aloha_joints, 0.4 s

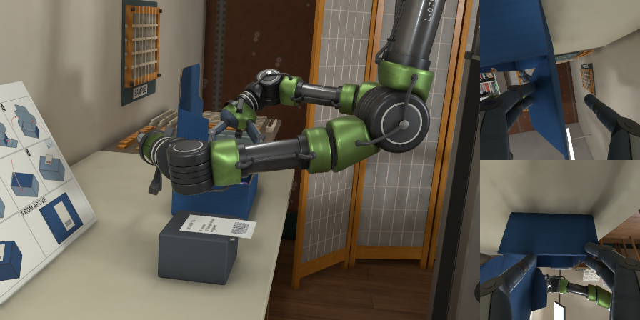R joints 15 -12 104 -121 66 -17, 436 -121 888, -4 75 -66, -99 -12 -8, 74, tips 0 -46 146, 12 45 146, -12 45 146. L joints 14 1 79 97 -63 150, 527 95 942, 6 -98 -17, 97 2 26, 76, tips 0 46 145, 12 -45 146, -12 -48 147. Torso joints 688. Base. Camera 249 1223 1209, 12 -96 -24, -99 -14 6
[0.247, 0.021, 1.381, 1.696, -1.100, 2.621, 0.60, 0.000, 0.046, 0.145, 0.012, -0.045, 0.146, -0.012, -0.048, 0.147, 0.256, -0.203, 1.808, -2.111, 1.151, -0.302, 0.59, 0.000, -0.046, 0.146, 0.012, 0.045, 0.146, -0.012, 0.045, 0.146, 0.688, 0.000, 0.000, 0.000]

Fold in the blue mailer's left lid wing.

[0.174, 0.092, 1.297, 1.724, -1.026, 2.594, 0.60, 0.000, 0.046, 0.145, 0.012, -0.045, 0.147, -0.012, -0.046, 0.147, 0.251, -0.212, 1.796, -2.106, 1.124, -0.331, 0.58, 0.000, -0.046, 0.146, 0.012, 0.045, 0.147, -0.012, 0.045, 0.148, 0.688, 0.000, 0.000, 0.000]
